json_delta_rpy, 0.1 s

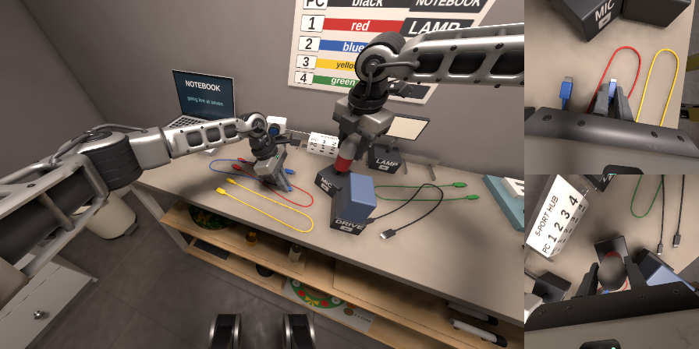R 484 -228 141, 9 -15 -99, -86 -50 0, 44. L 467 -71 16, -19 -46 -87, -92 39 0, 11. Base. Head 0 46. Camera 121 0 421, 70 0 -72, 0 -100 0

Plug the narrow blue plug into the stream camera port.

{"right": {"position": {"x": 0.0, "y": -0.1, "z": 0.5}, "grip": 0.30}, "left": {"grip": 0.00}}
